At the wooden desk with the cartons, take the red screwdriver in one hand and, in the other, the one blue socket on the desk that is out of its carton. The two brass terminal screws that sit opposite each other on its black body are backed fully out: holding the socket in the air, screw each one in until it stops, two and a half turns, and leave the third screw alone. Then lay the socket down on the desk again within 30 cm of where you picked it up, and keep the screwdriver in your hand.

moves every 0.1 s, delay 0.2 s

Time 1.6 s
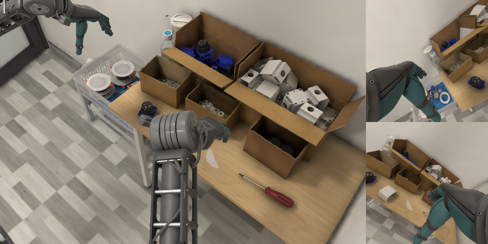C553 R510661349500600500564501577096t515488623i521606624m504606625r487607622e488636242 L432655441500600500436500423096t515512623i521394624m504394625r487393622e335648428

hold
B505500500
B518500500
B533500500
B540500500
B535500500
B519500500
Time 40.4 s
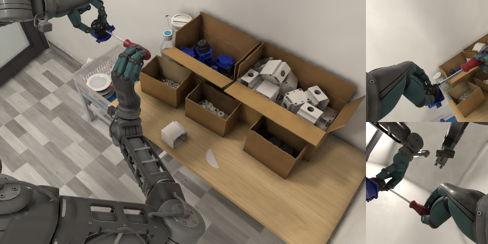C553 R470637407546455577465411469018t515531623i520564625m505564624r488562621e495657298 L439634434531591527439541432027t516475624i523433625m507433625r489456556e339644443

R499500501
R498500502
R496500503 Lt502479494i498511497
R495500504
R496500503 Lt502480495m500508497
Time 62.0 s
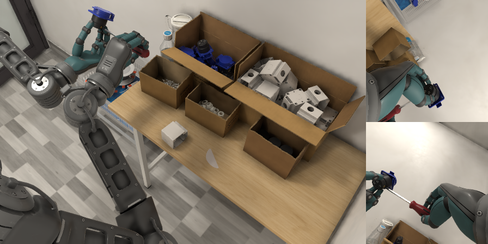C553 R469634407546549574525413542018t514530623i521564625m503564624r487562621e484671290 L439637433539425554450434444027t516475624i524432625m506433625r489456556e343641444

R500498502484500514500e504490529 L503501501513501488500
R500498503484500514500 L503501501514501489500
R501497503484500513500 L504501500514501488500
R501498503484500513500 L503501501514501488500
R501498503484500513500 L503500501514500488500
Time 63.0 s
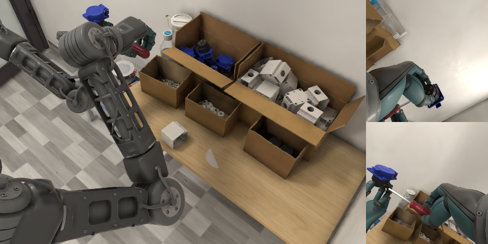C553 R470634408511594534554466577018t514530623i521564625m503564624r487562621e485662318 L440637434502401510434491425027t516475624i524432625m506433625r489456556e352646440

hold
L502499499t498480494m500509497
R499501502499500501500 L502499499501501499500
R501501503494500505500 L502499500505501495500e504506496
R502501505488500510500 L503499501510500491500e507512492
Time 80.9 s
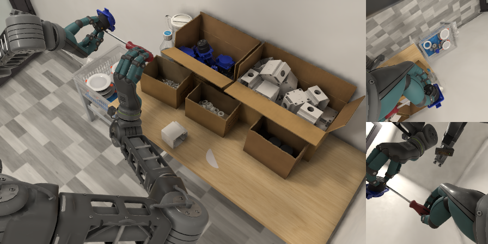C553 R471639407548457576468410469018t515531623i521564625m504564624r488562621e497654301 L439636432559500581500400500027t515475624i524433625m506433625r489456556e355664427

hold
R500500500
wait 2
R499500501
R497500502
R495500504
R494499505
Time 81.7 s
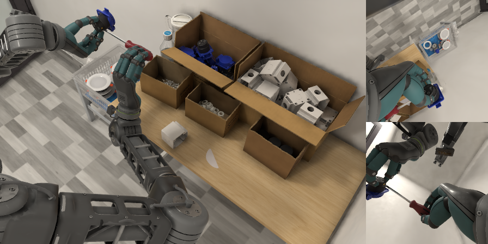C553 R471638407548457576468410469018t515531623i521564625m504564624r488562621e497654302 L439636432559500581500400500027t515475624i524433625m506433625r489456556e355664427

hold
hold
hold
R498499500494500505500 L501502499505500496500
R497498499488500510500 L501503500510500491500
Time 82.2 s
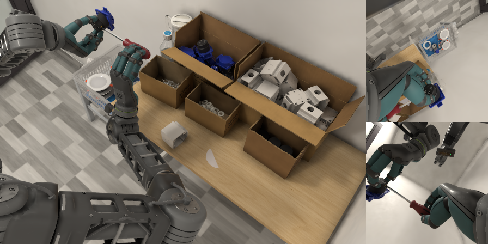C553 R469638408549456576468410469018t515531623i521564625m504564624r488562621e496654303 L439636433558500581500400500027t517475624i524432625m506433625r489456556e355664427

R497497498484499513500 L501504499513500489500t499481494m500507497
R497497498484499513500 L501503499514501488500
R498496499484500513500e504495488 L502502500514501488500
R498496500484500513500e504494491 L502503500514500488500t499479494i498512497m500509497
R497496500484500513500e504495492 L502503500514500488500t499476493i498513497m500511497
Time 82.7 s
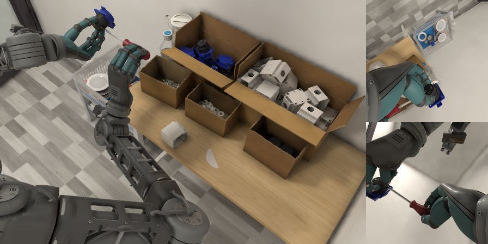C553 R469638408553480582484402487018t515531623i521564625m504564624r488562621e498654297 L439636433557479580487402484027t517475624i524432625m506433625r489456556e347665428

R498497499485500512500e503496494 L502503499513501489500t499476492i498514496m500511496
R497498499490500508500 L501501499508501493500
Lt499478493i498513496
hold
R499500501500499500500 Lt500479494i498512497m500510497
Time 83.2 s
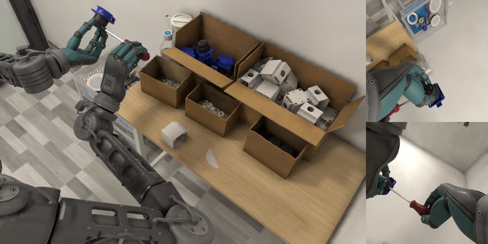C553 R469638407555511583504401511018t515531623i521564625m504564624r487562621e499652294 L439637433551453572470412464027t516474624i524432625m507433625r489456556e339665429

hold
L501500499t500480494i498511497m499509497
R498500500499500501500 L501500499501500499500t499482495i498511497
R498498500494500505500 L502501500506500495500t499483495i498510497
R497497499488500510500 L502502500511501491500m500508497
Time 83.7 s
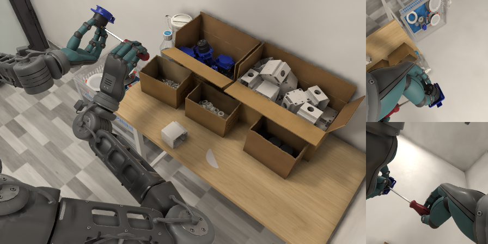C553 R469637407555512583504401511018t515531623i521564625m504564624r487562621e499651293 L439636433551453572470412463027t516474624i524432625m507432626r489456556e339665429

R497496499485499513500 L502503500513501489500
R497496500484499513500e505491504 L502502501514500488500t500481494i498511497m500509496
R499495501484499513500 L503502501514500488500t500478494i498512497m500510496
R499495501484500513500 L504502501514501488500t500477493i498513497m500511496
R499496501484500513500 L503502501514501488500t500475492
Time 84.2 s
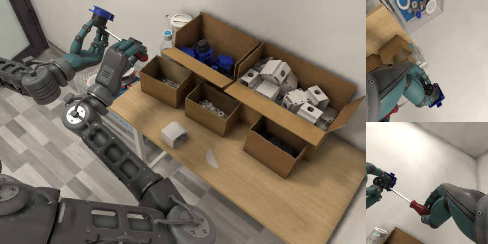C553 R468637407551536578520407530018t515531623i521564625m504564624r488562621e500650294 L439637433542434563458425449027t516475624i524432625m506433625r489456556e335665429

R498497501485499512500 L502502501513501489500i498514496
R498497500490499508500 L502501500508500493500t500476493i498513496
Lt500477493
L501499498t500478494i499512497m499510497
L500499498501501500500t500479494i499511497
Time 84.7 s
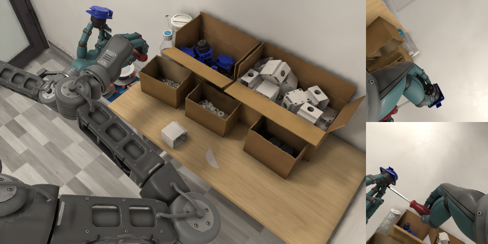C553 R468636406540563566538422551018t515531623i521564625m504564624r487562621e502646298 L440637434529416547446446435027t515475624i524432625m507433625r489456556e335666429

Lt500480494m499509497
Lt500481495i498510497
R499500501499499501500 L502500499501500499500t499482495m500508497
R500499502494500505500e502494507 L502500500505500496500
R501498502488500510500 L503500501510500492500
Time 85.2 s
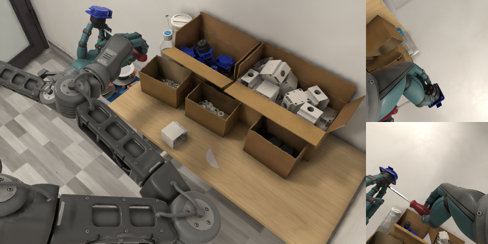C553 R468636406540564566538423551018t515531623i521564625m504564624r488562621e502646298 L440637434528416546446447435027t516475624i524432625m506433625r489456556e335666429

R501496503485499513500 L504500502513500489500t500481495
R501496503484499513500 L504500502514501488500
R501496502484500513500e501488518 L503501501514501488500
R500497502484500513500e501488518 L503501501514501488500
R500496502484499513500t502528488m500494498r501495498 L503500501514500488500
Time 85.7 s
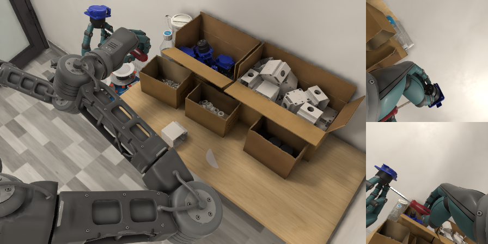C553 R468636407528580552549441564018t515531623i521564625m504564624r487562621e503642303 L440637434516406531440466428027t515475624i524433625m506433625r489456556e338666429

R500496502485499513500 L503499501514500489500
R499497502490500508500 L502499500509500493500
R498499501496500503500
hold
hold
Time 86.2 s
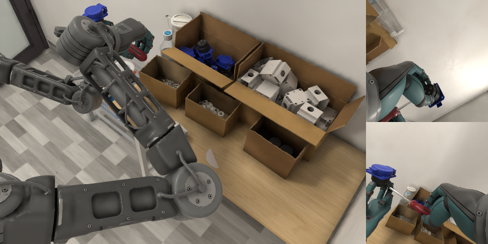C553 R468635407510595531558469575018t514531623i521564625m504564625r488562621e502638311 L440637434498400510436494423027t515475624i524433625m506433625r489456556e344665428

R500500502494499505500 L503499500506501496500
R501499504487499511500t502527489 L504499501511500491500
R502498505484500513500 L504498502514500488500
R501498504485500512500e498487517 L504499501513500489500
R499499502491500508500e501488508 L502499500509501493500
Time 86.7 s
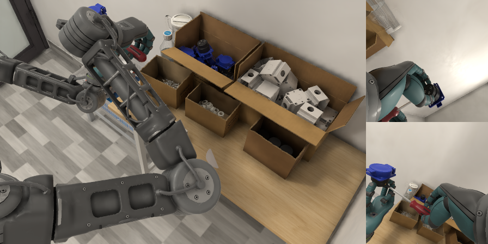C553 R468635407503597522560481578018t514531623i521564625m504564625r488562621e502637314 L440637434492400502436503423027t515475624i524433625m506433625r489456556e347665428

hold
R498501500 L501500498
hold
R499500501498500501500 L502499499501500499500
R500499502493500505500e502487505 L502499500505500495500
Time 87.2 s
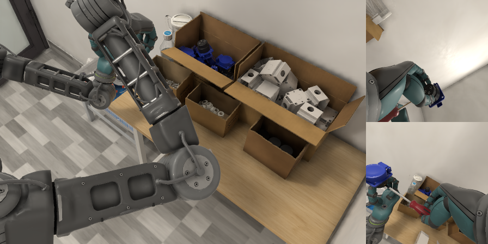C553 R468634407491599509561498579018t514531623i521564625m504564625r488562621e502633318 L440637434482402490437519425027t516475624i524432625m507433625r489456556e352664428

R500499503488499510500e504476506 L503498501510500491500
R502499504486500513500e505471505 L504498501513500489500
R502499504486500513500e503472506 L504498501513500490500
R500499503491500508500t504527489i499482493r500495498e501482505 L502498499509500493500t500480494m500509497
L501499499
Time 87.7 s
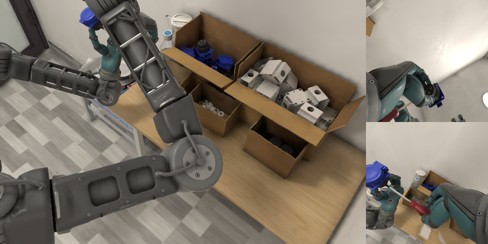C553 R468634407480598495560516578018t514531623i521564625m504564625r488562621e503626320 L440636435472406479440534428027t516475624i524433625m507433625r489456556e358662427

R497501500499500501500
R498500500 Lt500479494i498511497
hold
R500500500
R505500496e504495492 L501499498
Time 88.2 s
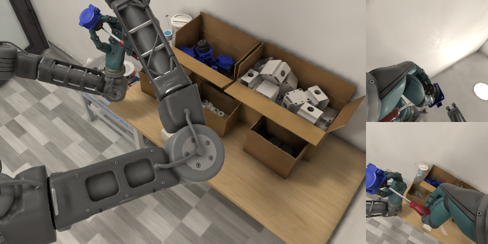C553 R468634407473595487559527576018t514531623i520564625m504564625r487562621e503621321 L440636435467410472443543430027t516475624i524432625m507433625r489456556e362661426

R510500491501499499500e508489483 L501499498500500501500
R512500493506497494500e509491479 L500500498495500505500
R509500497512495489500 L499501498490500510500
R502500499517496485500 L496502497485500514500e472506507
R498500497520498483500 L495502497482499516500t503479494m499510496e469505506
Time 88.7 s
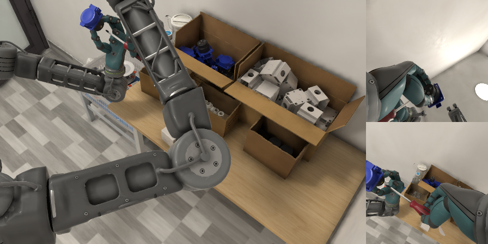C553 R471634405476597490558523578018t515531623i520564625m504563625r488561621e506619316 L441636434469409474441540430027t514475624i524433625m507432625r489456556e361661427

R497501496523500480500e504512477 L496501496480499518500
R497502495525500478500e503517476 L497500496478500519500
R496502495527500477500 L496500496477500520500
R496503495528500477500 L496500496476500521500
R496503495528500477500 L496498496476500520500
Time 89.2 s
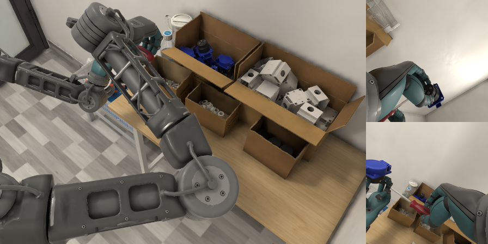C553 R473634405508596525555474579018t515531623i520564625m504563625r488561621e508623304 L441637434497400506436497423027t515475624i524433625m506433625r489456556e345665429

R497504496527500477500 L496497496476500519500t503478493m500510496e483501499
R498504497527500477500 L497497496477500519500e490499500
R499504499527500477500t501527489r500497499 L497497497477500520500e496500500
R499505499527500476500 L497497497476500520500t502477493i498512497
R500506499528500476500e493520495 L498496497476500520500
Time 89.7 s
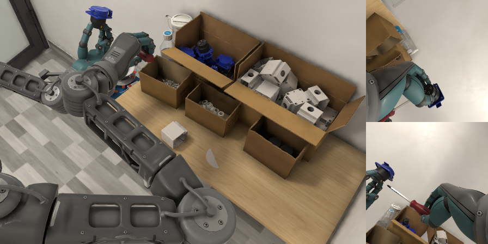C553 R472635404541563566534422553018t515531623i520564625m504563625r488561621e507634293 L440637433530417546447445436027t516475624i524432625m506433625r489456556e334666428

R500506499528500476500e493517500 L499495497476500520500
R501506500527500476500e493514507 L499495498477500520500
R501507501526499477500e493513512 L499495499478500519500
R500506501524499479500e494511517 L499496499479500518500
R499506501522499482500 L500496499481500516500
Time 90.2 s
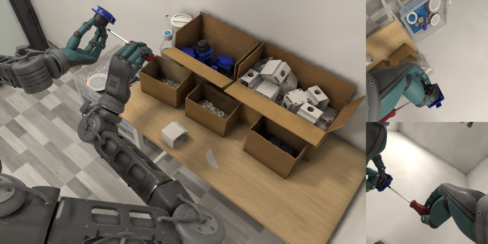C553 R473636404556506582496401509018t515531623i520564625m504563625r487561621e503644291 L439636433553458573474409467027t516475624i523432625m506433625r489456556e340667427

R497504503519500484500 L500496499483500514500
R496503503514500488500 L500497500487500510500
R497501502508500493500 L500499500493500506500
hold
R501500500500500500500 Lt501478494i499512497
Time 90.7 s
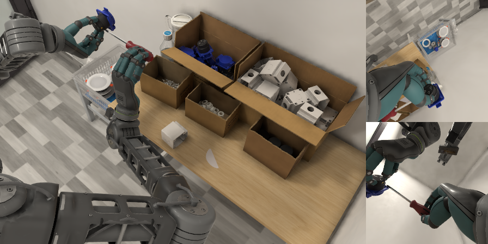C553 R471637405550459576466410474018t515531623i520564625m504563625r487561621e500649300 L439636432560498580499400498027t516475624i523432625m506433625r489456556e354665426

R501500500
R500500501
R498501503
R498502505 Lt502480494i498510497m499509497
Lt502481495
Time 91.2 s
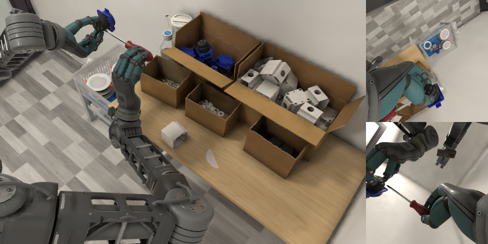C553 R471637405549457576464411472018t515531623i520564625m504563625r487561621e500649301 L439636432560501580501400500027t515475624i524433625m507433625r489456556e355665426

Rt500527489
hold
hold
R498499500
R496499501
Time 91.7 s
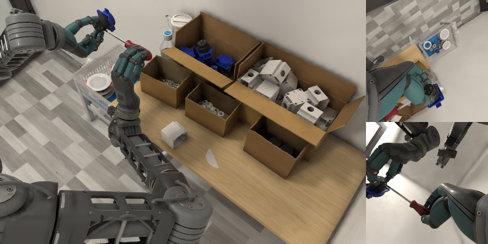C553 R471638406549457576465411472018t514531623i520564625m504563625r487561621e499650302 L439636432559501580501400500027t515475624i524433625m506433625r489456556e355665426

R494500503 Lt501480494
R494500505
hold
hold
Lt501478493i498512497m500510496
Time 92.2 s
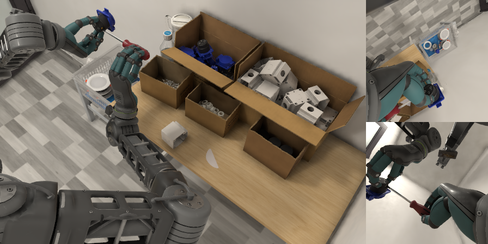C553 R469638407550457575464411472018t514531623i520564625m504564625r487562621e499651304 L439636433559501581501400500027t515475624i524432625m506433625r489456556e355665426

hold
Lm500511496
R502499498
R506498495
R506498495
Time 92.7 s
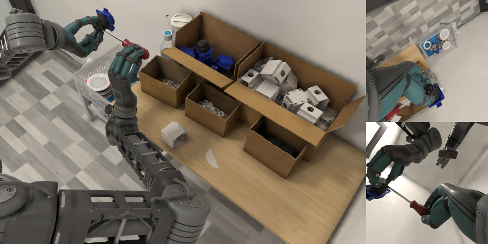C553 R469638407550457575465411472018t514531623i520564625m504564625r487562621e498651304 L439636433559501581501400500027t516474624i524432625m506433625r489456556e355665426

hold
hold
hold
hold
R499500501
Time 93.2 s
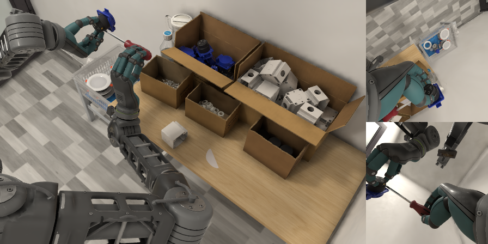C553 R470637406549457576465411472018t514531623i520564625m504564625r487562621e499650302 L439636432559501580501400500027t516474624i523432625m506433625r489456556e355665426

R496500503
R494500504
R494500505
hold
Lt500479494m500510496
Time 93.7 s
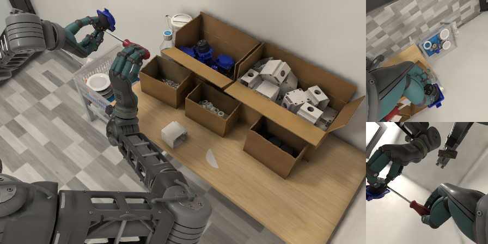C553 R469637407549457576465411472018t514531623i520564625m504564625r487562621e499651303 L439636432559501580501400500027t516474624i523432625m506433625r489456556e355665426

hold
hold
R498498500494500505500e503496496 L501501499505501495500
R498496500488500510500 L501502499511500491500
R497496499484500513500 L501504499514500488500t499480494i499512497
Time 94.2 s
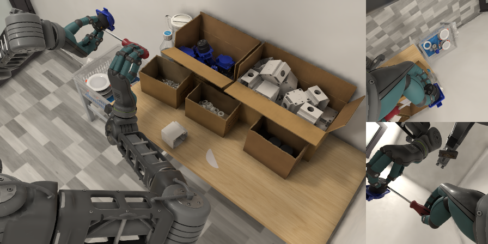C553 R469637407550457575464411472018t514531623i520564625m504564625r487562621e498651304 L439636433559501581501400500027t516474624i524432625m506433625r489456556e355665426

R497497499484500513500 L501504498514501488500
R498496500484500513500 L501503499513501488500
R498495501484500513500 L502502500513501488500
R499495501484500514500e504493493 L502503500514501488500
R498496500485499514500e504492495 L502503499514500488500
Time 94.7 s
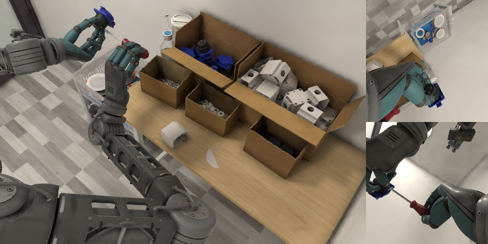C553 R468636407556487582484401495018t514531623i520564625m504564625r487562621e501649298 L439636433557473578483404479027t516474624i525432625m506433625r489456556e344666428

R498496500485499513500t503527489i501481493r501497499e504492497 L502503499514500488500
R499496500484500513500e504493499 L503503500514501489500
R499495501484500513500e504492501 L503503500514501489500
R498496501485499512500i499483493 L502502500513501489500t499481495i498511497m500509497
R498498501490499508500 L502502499508501493500
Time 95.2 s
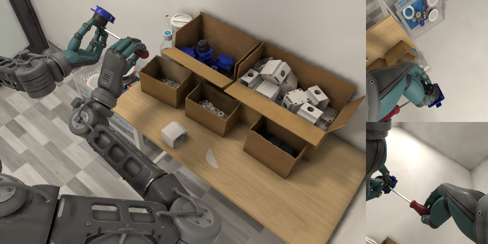C553 R468636407555523581507403522018t514531623i521564625m504564625r488562621e503645295 L439637433548444568465417457027t516474624i525432625m507433625r489456556e336667428

L502501499503501497500
hold
Rt502528488i500481493m500493497
R498500501499500501500 L501500498501500499500
R499498501494500505500 L502500499506500495500
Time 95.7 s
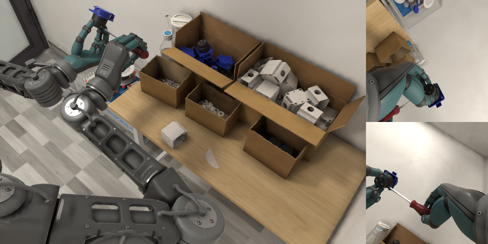C553 R468635407551540576518408536018t514531623i521564625m504564625r488562621e503643295 L439637433542432560457427447027t516475624i525432625m507433625r489456556e334666428

R500497502488499510500 L503501500511500491500
R500496503485499513500 L503502501513501489500
R500497503484500513500e505487511 L503502501513501488500
R499497502484499513500i498482493 L503501501514501488500
R500497502484499513500 L504501501514500489500
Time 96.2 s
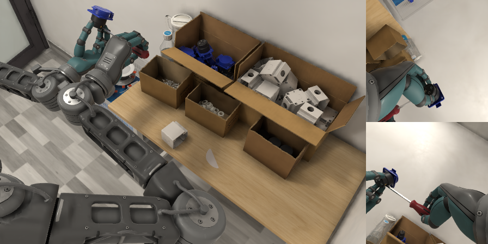C553 R469635407545555570529417547018t515531623i522564625m504563624r488562621e504641297 L439637433535421551450438439027t516475624i525432625m507433625r489456556e334667428

R501497502484500513500 L504501501514500489500
R501497503484500513500 L503501501514500488500
R500497504484500513500 L503500501514501488500
R500497504484499514500e501487515 L503500501514501488500
R500497503484499514500 L504500500514501488500
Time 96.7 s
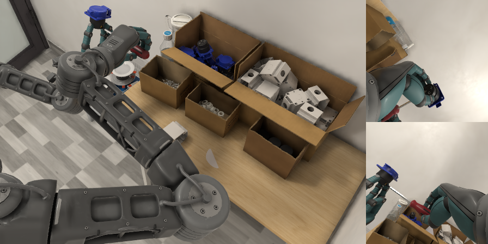C553 R469635408530581551545441567018t514531623i521564625m504563624r488562621e505635303 L440637434517406530440466427027t515475624i525433625m507433625r489456556e337667428

R501497503484500513500 L504500500514501489500
R501498503484500513500t503529488r500497499 L504500501514500489500
R500499504484499514500 L503499501514500488500e521494501
R500499504484499514500 L504499501514500488500
R501499504484500513500 L504499501514501488500
